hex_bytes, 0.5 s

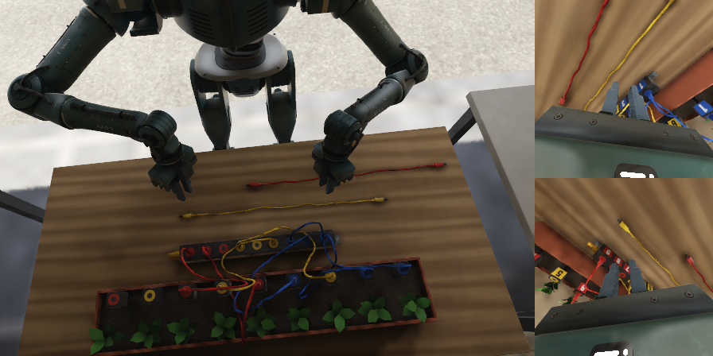R -244 748 287, 3 95 -31, 46 27 85, 19. L 126 789 317, -5 96 -26, 48 -20 -85, 19. Base. Camera 1729, -4 92 40, 100 4 0

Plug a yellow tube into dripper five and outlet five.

76F8979C3728B1F4D4D47B1E9588A38B0B5DA7ED47800800800
